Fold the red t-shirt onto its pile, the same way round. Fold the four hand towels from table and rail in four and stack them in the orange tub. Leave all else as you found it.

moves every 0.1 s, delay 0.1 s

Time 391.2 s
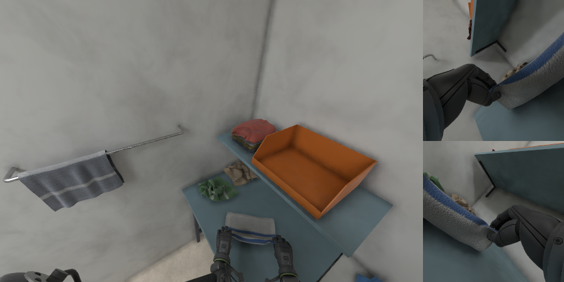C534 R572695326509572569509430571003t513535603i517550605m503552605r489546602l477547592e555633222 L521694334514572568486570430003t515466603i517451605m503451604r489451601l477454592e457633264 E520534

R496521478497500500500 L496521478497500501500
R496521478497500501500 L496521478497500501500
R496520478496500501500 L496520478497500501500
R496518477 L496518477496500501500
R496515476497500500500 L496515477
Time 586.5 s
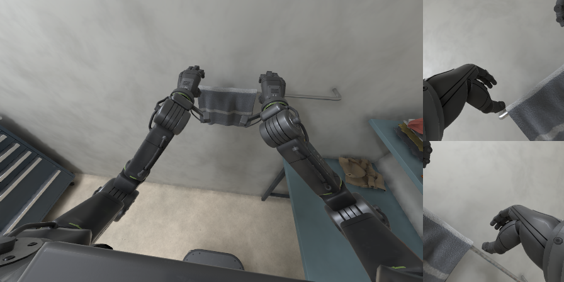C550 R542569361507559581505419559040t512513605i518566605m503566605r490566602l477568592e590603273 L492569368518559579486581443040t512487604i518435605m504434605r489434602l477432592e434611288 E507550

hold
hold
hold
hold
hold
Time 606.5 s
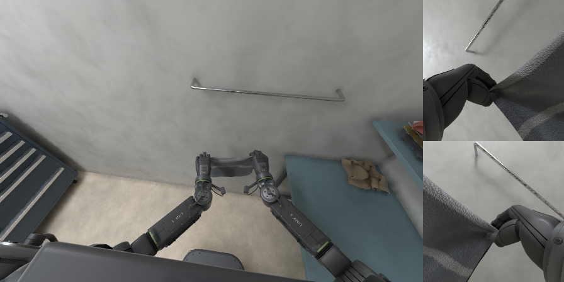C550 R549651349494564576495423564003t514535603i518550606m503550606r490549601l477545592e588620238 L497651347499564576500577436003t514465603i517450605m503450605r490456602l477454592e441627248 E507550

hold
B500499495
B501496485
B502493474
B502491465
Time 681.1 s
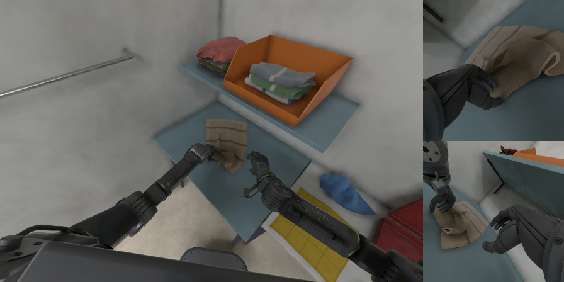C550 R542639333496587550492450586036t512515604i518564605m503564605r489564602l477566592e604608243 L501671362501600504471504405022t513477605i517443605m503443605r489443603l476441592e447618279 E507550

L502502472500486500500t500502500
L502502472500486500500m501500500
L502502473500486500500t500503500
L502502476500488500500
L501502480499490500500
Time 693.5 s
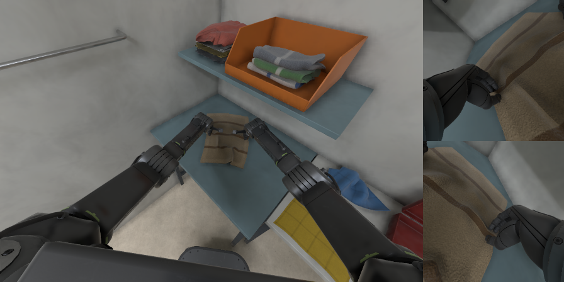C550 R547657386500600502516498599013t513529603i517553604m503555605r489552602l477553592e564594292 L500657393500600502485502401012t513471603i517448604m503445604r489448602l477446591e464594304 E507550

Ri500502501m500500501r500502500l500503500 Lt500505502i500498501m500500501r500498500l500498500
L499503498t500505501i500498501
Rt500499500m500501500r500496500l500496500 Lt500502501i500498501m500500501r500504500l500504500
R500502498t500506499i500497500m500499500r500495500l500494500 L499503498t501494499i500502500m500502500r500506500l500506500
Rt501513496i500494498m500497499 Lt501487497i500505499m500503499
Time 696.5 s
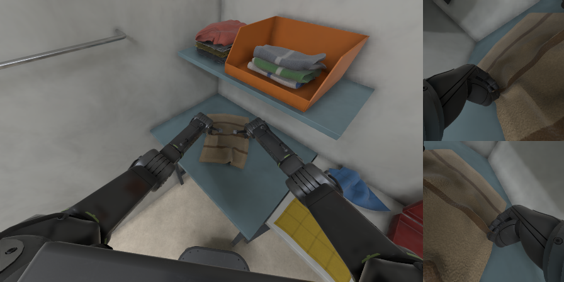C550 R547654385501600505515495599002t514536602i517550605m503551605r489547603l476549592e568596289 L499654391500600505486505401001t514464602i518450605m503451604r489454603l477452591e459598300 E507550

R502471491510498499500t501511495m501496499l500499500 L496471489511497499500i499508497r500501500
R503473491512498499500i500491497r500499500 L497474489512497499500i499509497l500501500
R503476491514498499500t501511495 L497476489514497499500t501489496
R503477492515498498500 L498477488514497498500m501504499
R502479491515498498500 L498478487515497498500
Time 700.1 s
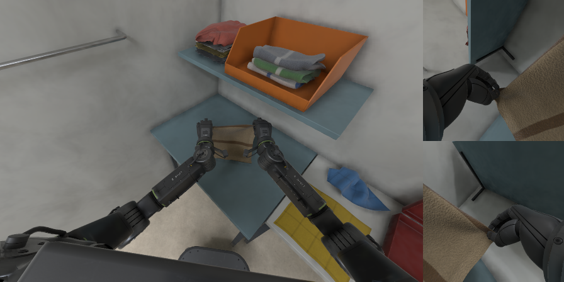C550 R551624373501565576501424565002t514537602i518551605m504551605r489546603l476548592e587613258 L498624372498565576501576435000t514462602i518449605m504450605r489456602l477454591e442620273 E507550

R500467498e502470502 L500467499e500471502
R500466499e502470502 L499466499e500471502
R500468499e501471502 L500468499e501472501
R500474499e498473500 L499475499e501472500
Re496480499 L499484499e501478499
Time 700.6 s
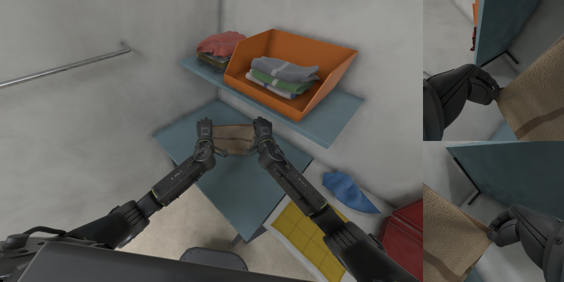C550 R551622373501565576501424565002t514537602i518551605m504551605r489546603l476548592e588614259 L498623372498565576501576435000t514462602i518449605m504450605r489456602l477454591e442620274 E507550

Le500487500
hold
hold
hold
hold
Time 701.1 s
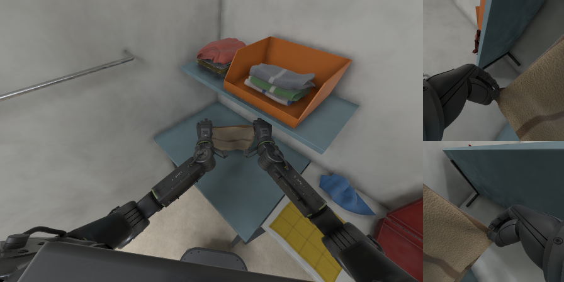C550 R551624372501565576501424565002t514537602i518551605m504551605r489546603l476548592e587614258 L498624372498565576501576435000t514462602i518449605m504450605r489456602l477454591e442621273 E507550

hold
hold
hold
L500499499
hold
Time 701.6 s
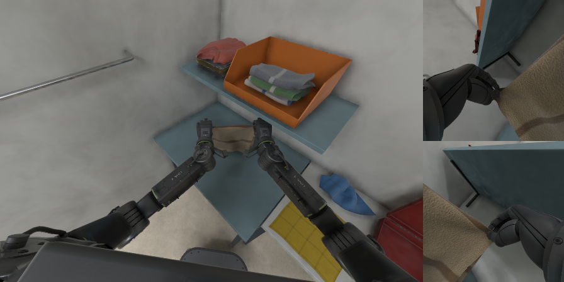C550 R551624372501565576501424565002t514537602i518551605m504551605r489546603l476548592e587614258 L498624372498565576501576435000t514462602i518449605m504450605r489456602l477454591e442621273 E507550

hold
hold
hold
hold
hold
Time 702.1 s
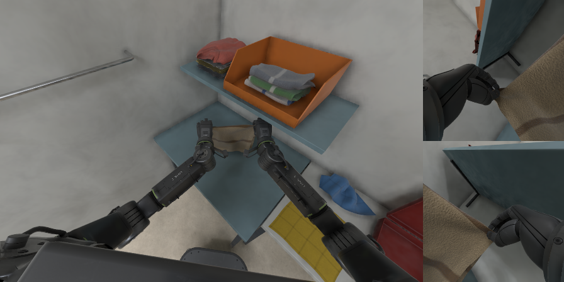C550 R551624372501565576501424565002t514537602i518551605m504551605r489546603l476548592e587614258 L498624372498565576501576435000t514462602i518449605m504450605r489456602l477454591e442621273 E507550

hold
hold
hold
hold
hold
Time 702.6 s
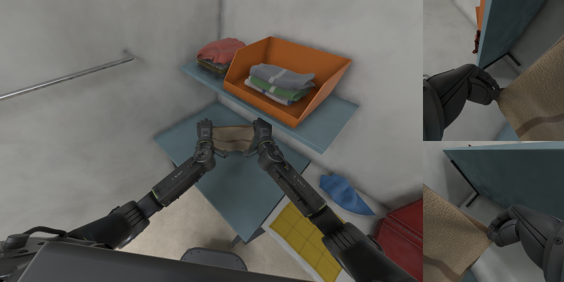C550 R551624372501565576501424565002t514537602i518551605m504551605r489546603l476548592e587614258 L498624372498565576501576435000t514462602i518449605m504450605r489456602l477454591e442621273 E507550

hold
hold
hold
hold
hold
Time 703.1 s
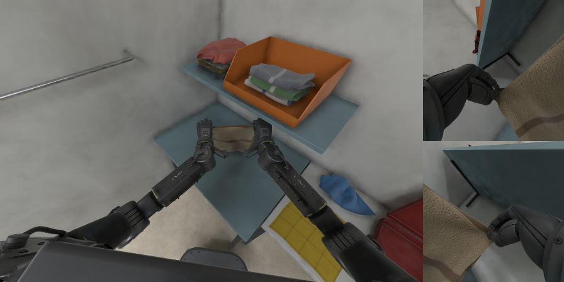C550 R551624372501565576501424565002t514537602i518551605m504551605r489546603l476548592e587614258 L498624372498565576501576435000t514462602i518449605m504450605r489456602l477454591e442621273 E507550

hold
hold
hold
hold
hold
R500494498503500499500 L499494498503500500500
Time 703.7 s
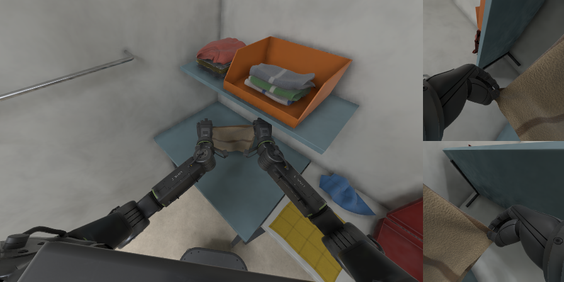C550 R551624372501565576501424565002t514537602i518551605m504551605r489546603l476548592e587614258 L498624372498565576501576435000t514462602i518449605m504450605r489456602l477454591e442621273 E507550

R500489497505500499500 L499489497505500500500
R500486497507500499500 L500485497507500500500
R499485496508500499500 L500485497508500500500
R499489497 L500488498
hold
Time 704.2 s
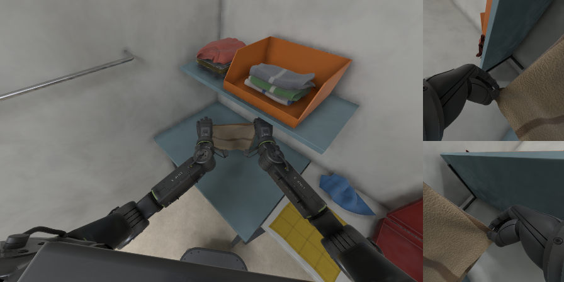C550 R551620372502559581500419559002t514537602i518551606m504551605r489546603l476548592e586616256 L498620372498559581501581441000t514462602i518449605m504450605r489456602l477454591e442621273 E507550

hold
R500498499
L499499499
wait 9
R499504498500500501500 L499504497
R499509496 L499509496
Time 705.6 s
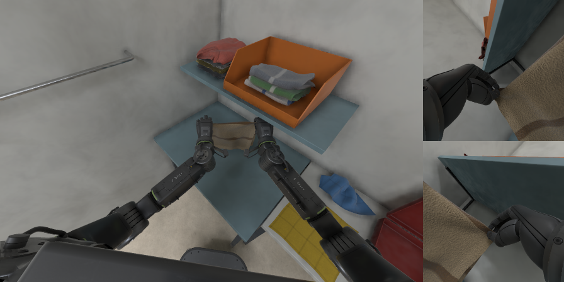C550 R551619372502558582500418558002t514537602i518551606m504551605r489546603l476548592e586616256 L498619372498558582501582442000t514462602i518449605m504450605r489456602l477454591e441621273 E507550

R500516493498500501500 L499516493499500499500
R500520490497500501500 L499521490497500499500
R500524486496500501500 L499524486496500500500
R500524484496500500500 L499524484496500500500
R500524481496500500500 L499523482496500500500
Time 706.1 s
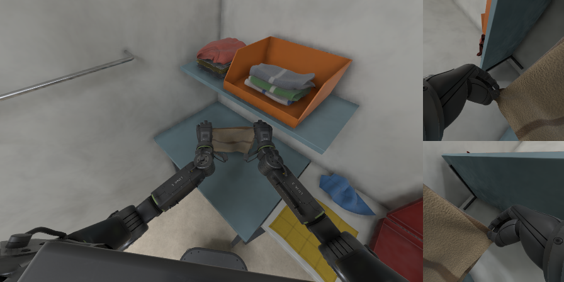C550 R551626369501560580502420560002t514537602i518551606m504551605r489546603l476548592e584618252 L498626368499560580501580440000t514462602i518449605m504450605r489456602l477454591e441622269 E507550

R499522480497500500500e502503485 L500523480496500500500
R499522479497500500500e502503484 L500522479497500500500
R500521478497500500500 L500522478497500500500
R500521477497500500500 L499521477497500500500
R500521477497500500500 L499521477497500500500
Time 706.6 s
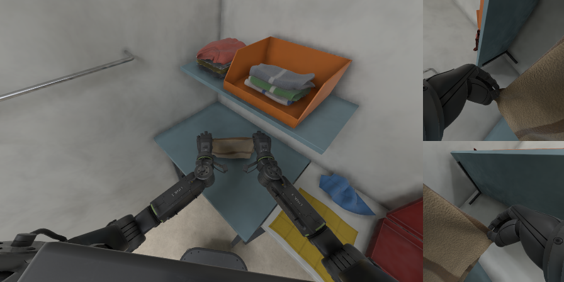C550 R551636361501564577501423564002t514537602i518551606m504551605r489546603l476548592e585620245 L498636361499564577501577436000t514462602i518449605m504450605r489456602l477454591e440624263 E507550

R499520477497500500500 L499520477497500500500e495503488
R499520478497500500500 L499520478497500500500
R499521478497500500500 L500521478497500500500
R500521478497500500500 L500521478497500500500
R500520477497500500500 L500521477497500500500
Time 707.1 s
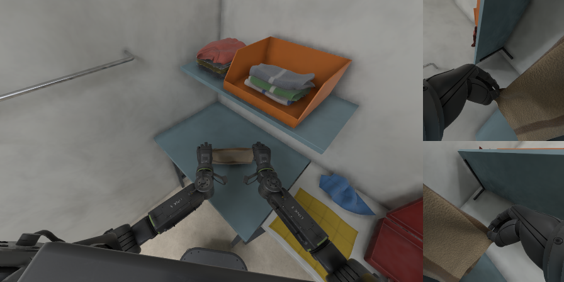C550 R551644352501567574501426567002t514537602i518551605m504551605r489546603l476548592e585621237 L498644352499567574501574433000t514462602i518449605m504450605r489456602l477454591e438626257 E507550

R500520477497500500500 L499521477497500500500
R500520477497500500500 L499520477497500500500
R500520478497500500500 L499520477497500500500
R499521478497500500500e501500485 L500520477497500500500
R499521477497500500500 L500521477497500500500
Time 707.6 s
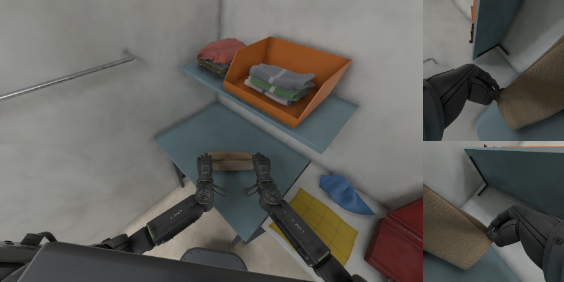C550 R551652344501570572501428570002t514537602i518551605m504551605r489546603l476548592e584622231 L498652344499569572501572431000t514462602i518449605m504450605r489456602l477454591e438626253 E507550

R500521477497500500500 L500521478497500500500
R500521477497500500500 L500522478497500500500
R500521478497500500500 L499522478497500500500
R499522478497500500500 L499522478497500500500
R499522478497500500500 L499521478497500500500
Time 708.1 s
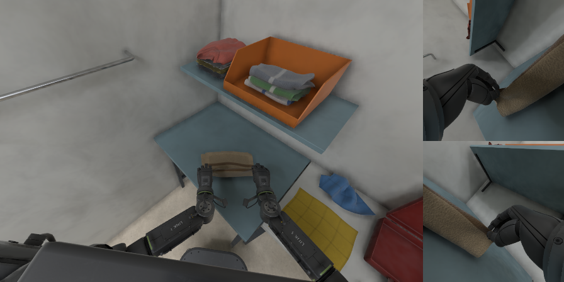C550 R551660335501573569502431573002t514537602i518551605m504551605r489546603l476548592e585622225 L498661336499572569501569428000t514462602i518449605m504450605r489456602l477454591e437627248 E507550

R499521478497500500500 L500521478497500500500
R500518477497500500500 L500519476497500500500
R500516475497500500500 L500516476497500500500
R500512477 L499512477
R499508481498500500500 L499508481498500500500
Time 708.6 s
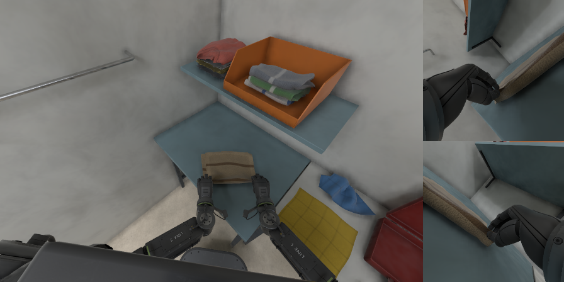C550 R551669327500575566502434575002t514537602i518551605m504551605r489546603l476548592e584622220 L498669327499575566501566425000t514462602i518449605m504451605r489456602l477454591e437627243 E507550

R499504488 L499504487
R499502493
hold
hold
hold
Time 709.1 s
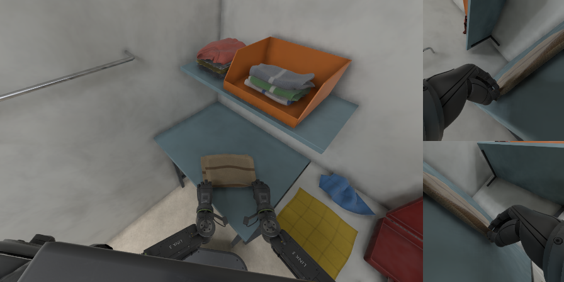C550 R551671322500577564502436577002t514537602i518551605m504551605r489546603l476548592e585621217 L498671322499576565501565424000t514462602i518449605m504451605r489456602l477454591e437627240 E507550

hold
R500499501 L500499501
R500499502t500506498i499493497m500497498r500501500l500501500 L500499502t500495498i499508497m500503498r500498500l500498500
R500498503t499496501i499498499m500500499r500505500l500505500 L499498503t499505501i499502499m500499499r500494500l500494501
R500497503t498490502i500501500m500501500r500507500l501505499 L499497504t499510503i499499500m500498500r500493500l500493500
R500497503t498486502i500505500m500504500r501508499l500506500 L499497503t499515503i500496500m500494500r500492500l500491500
R500497502i500504500m500503500r500504500l500505500 L500497502t499512502i500497500m500496500r500495500l500495500
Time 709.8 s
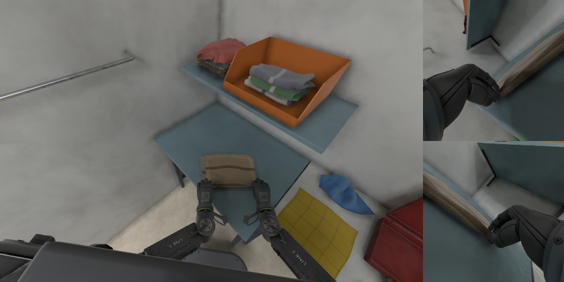C550 R551670323500577564502436577011t513529604i518552605m504552605r489552602l477552592e585621218 L498670323499576565501565424010t513470604i517448605m503448605r489449602l477447592e437627241 E507550

Rt500491501i500506500m500506500r500506500l500508500 L500497501t499510500i500494500m500494500r500493500l500493500
R499497500t500497500i500502500m500502500r500503500l500504500 Lt500502500i500499500m500499500r500498500l500498500
R499497498t500497500i500503500m500504500r500505500l500505500 L499497499t500503500i500496500m500496500r500495500l500495500
R499497496i500502500l500502500 L499498496
R499498491r500502500 L499498491
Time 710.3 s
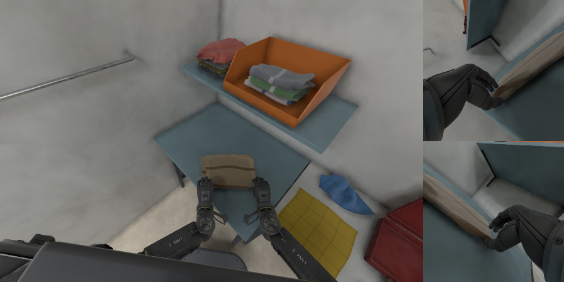C550 R551670323500577564502436577024t512521604i518557605m504558605r489558602l477560592e585621218 L498670323499576565501565424023t512478605i518443605m503443605r489443602l476441592e437627241 E507550

R499498487 L500498486
R499498481 L500498481e494498492
R499498477 L500498477
R499499477 L500498477
R499499480 L500498480
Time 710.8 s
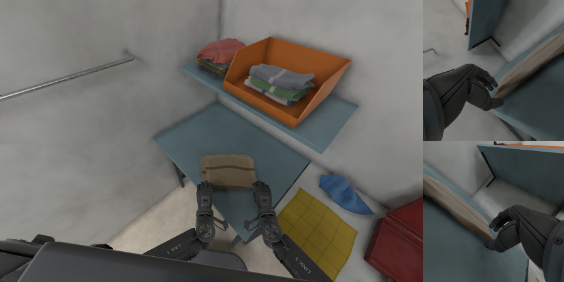C550 R551669316500577564502436577026t512520604i518559605m503559605r489559602l477560592e587619213 L498669316499576565501565424026t512480605i518442605m503441605r489441602l476439592e435627237 E507550

R499499487 L500499487
hold
R500499497
hold
hold
hold
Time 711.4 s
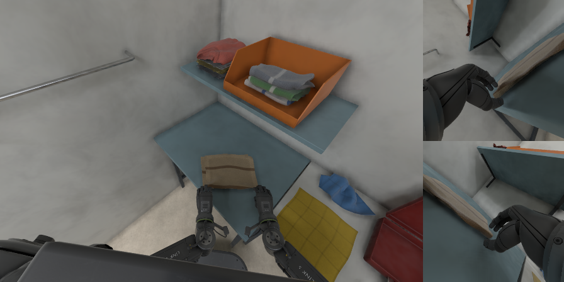C550 R551669313500577564502436577026t512520604i518559605m503559605r489559602l477560592e587618210 L498669313499576565501565424026t512480605i518442605m503441605r489441602l476439592e434626235 E507550

hold
hold
R499501500
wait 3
R500494499498500499500t500499500i500501500m500501500r500501500l500502500 L499494498498500499500t500502500i500498500m500499500r500499500l500499500
R501487498496499499500t500497500i500503500m500503500r500503500l500504500 L499487498496501500500m500498500r500498500l500498500
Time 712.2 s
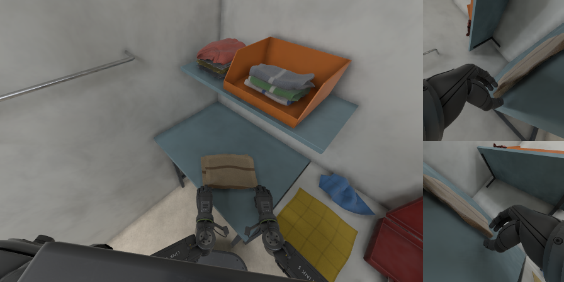C550 R550669313501577564502436577026t512520604i518559605m503559605r489559602l477561592e587618210 L498669313499577564501564423026t512480605i518441605m503441605r489441602l476439592e434626235 E507550

R501476497493498499500t500496500i500504500r500504500e515491496 L499478497492502500500t500504500i500496500m500496500r500496500l500496500
R501468497491497500500 L499470496490502500500t500502500i500498500m500498500r500498500l500498500
R500463496489497500500t500495500i500504500m500504500r500504500l500504500 L499465495488503500500t500505500i500495500m500495500r500495500l501495500
R499463496488497500500t500497500m500503500l500503500 L499464495488503500500t500502500i500498500m500498500r500498500l501498500
R499468496489497499500t500496500i500504500m500504500r500504500l500504500 L499468495490503500500t500505500i500496500m500496500r500496500l500496500
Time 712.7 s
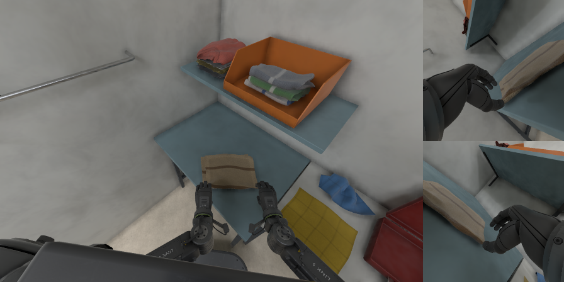C550 R551659312500583556499444583036t512515604i518564605m503563605r489564602l476566592e593615210 L498659312500584555499555416035t512484605i518437605m503437605r489436603l477434592e431625233 E507550

R499475496491497499500 L499474496492502500500
R499484497494498500500 L499483498495502500500
Ll500499500
L500496499
hold
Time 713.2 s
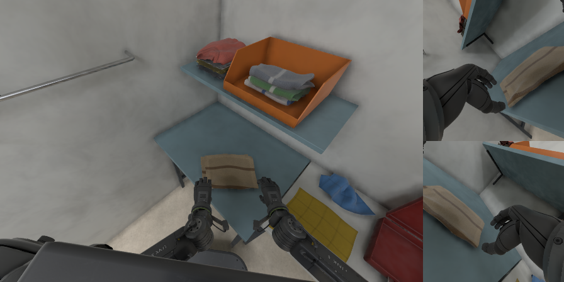C550 R551651311498588547497453588042t512512604i518567605m503566605r489567602l476569592e602610214 L498651311502588547497547412042t512488605i518434605m503434605r489433602l477431592e430625232 E507550

R499499499
hold
hold
B500504494
B501512484
B503520472
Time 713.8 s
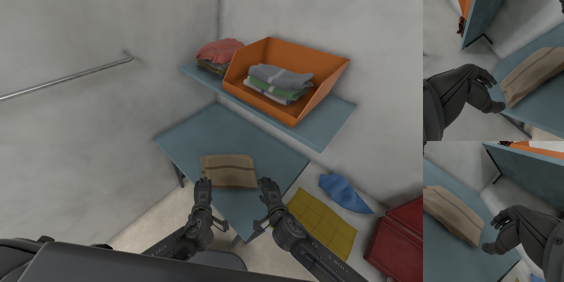C550 R550651311498588547497453588042t512512604i518567605m503566605r489567602l476569592e602610215 L498651310502588547497547412042t512488605i518434605m503434605r489433602l477431592e429625231 E507550

B504527461
B505534451
B506541442
B508546435
B509549430
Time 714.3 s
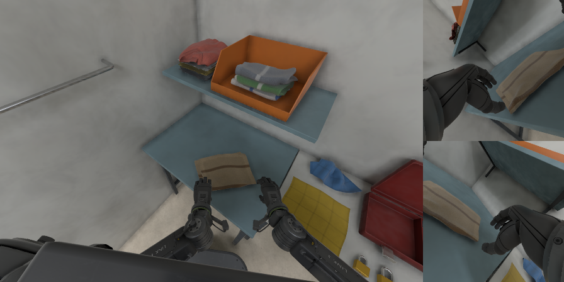C550 R551651311498588547497453588042t512512604i518567605m503566605r489567602l476569592e602610215 L498651311502588547497547412042t512488605i518434605m503434605r489433602l477431592e429625232 E507550

B509552426
B509553424
B509553423
B509552425
B509551428
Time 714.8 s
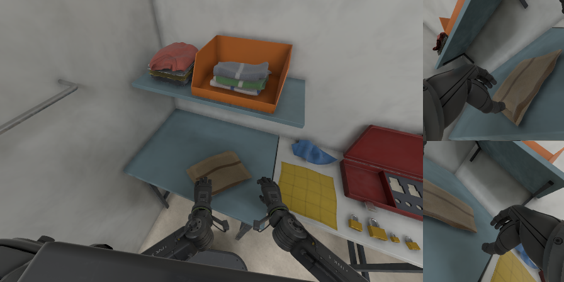C550 R551651311498588547497453588042t512512604i518567605m503566605r489567602l476569592e605610217 L498651311502588547497547412042t512488605i518434605m503434605r489433602l477431592e433625229 E507550

B508547433
B507542440
B506536448
B504530457
B503523468
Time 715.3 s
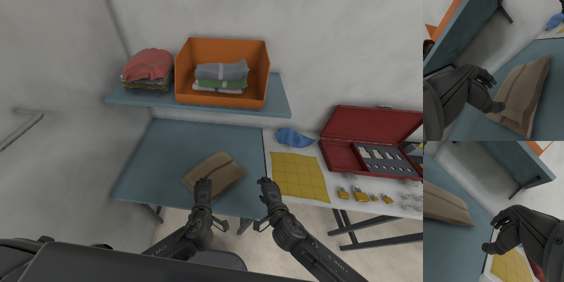C550 R551651310499588547497453588042t512512604i518567605m503566605r489567602l476569592e603610214 L498651310502588547497547412042t512488605i518434605m503434605r489433602l477431592e431625232 E507550

B502515479
B501506490
hold
hold
R501500499
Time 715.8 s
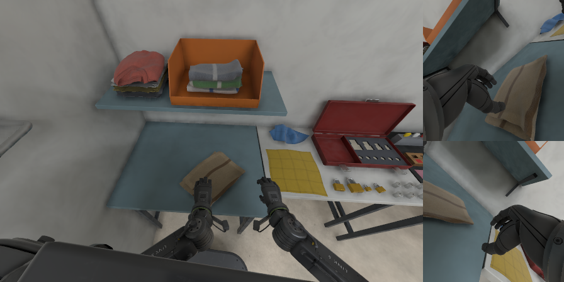C550 R551651311498588547497453588042t512512604i518567605m503566605r489567602l476569592e602610214 L498651310502588547497547412042t512488605i518434605m503434605r489433602l477431592e430625232 E507550

hold
hold
hold
Re498498499 Le500497500
R500500499e497495499 L500501499e500492500
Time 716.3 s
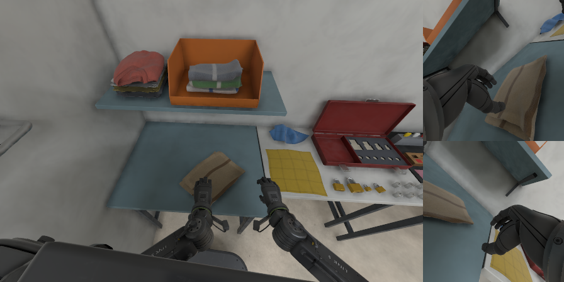C550 R551651311498588547497453588042t512512604i518567605m503566605r489567602l476569592e602610214 L498651310502588547497547412042t512488605i518434605m503434605r489433602l477431592e430625232 E507550

Re494491498 Le500487500
Re492488498 Le500482500
Re490485497 Le501479500
Re489483497 Le502476501
Re488482497 Le502475501
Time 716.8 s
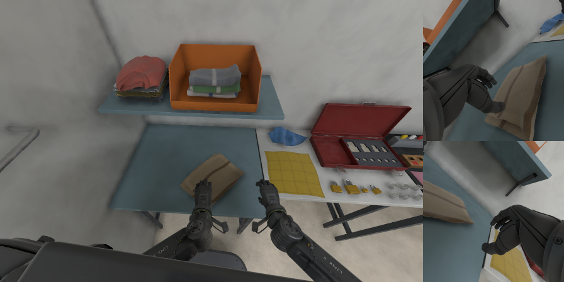C550 R551658311498588547497453588042t512512604i518567605m503566605r489567602l476569592e599612213 L498658310502588547497547412042t512488605i518434605m503434605r489433602l477431592e430625232 E507550

R500500500e487482497 Le503475501
Re487484498 L499499500e503477502
Re489485498 Le503480502
R499499499e491488499 Le502483502
Re494491499 L500499499
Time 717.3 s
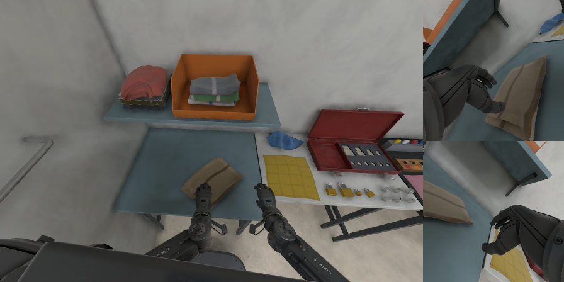C550 R551667311498588547497453588042t512512604i518567605m503566605r489567602l476569592e595615212 L498667311502588547497547412042t512488605i518434605m503434605r489433602l477431592e431626232 E507550

hold
hold
hold
hold
R499499502498501500500 L499499504497501500500
R497499504496501500500m500501500 L498499508494501501500i500499500m500499500r500499500
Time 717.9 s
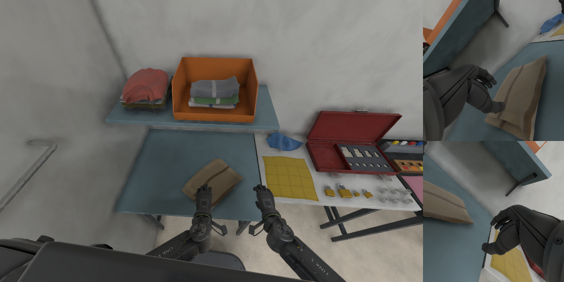C550 R551669311498588547497453588042t512512604i518567605m503566605r489567602l476569592e593615212 L498669310502588547497547412042t512488605i518434605m503434605r489433602l477431592e432625233 E507550

R495499507493502500500 L498499515489502501500
R493499509491503500500t501499500i500501500r500501500l500501500 L497499520485503501500l500499500
R491499510489503500500 L497498523483504502500
R490499510488503500500 L497498524482505502500t500501500i500499500m500499500
R488499510488503500500 L497498525481505502500
